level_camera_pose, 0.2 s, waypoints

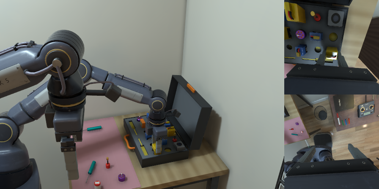R -138 414 505, 0 100 0, 12 0 -99, 110. L 63 798 1019, 0 100 0, 30 0 -96, 35. Base. Camera 1669, 0 47 88, 100 0 0
R465603376500600500512500401110 L516700505500600500530500404035 B500500500

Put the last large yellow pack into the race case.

L515700505500600500529500404046
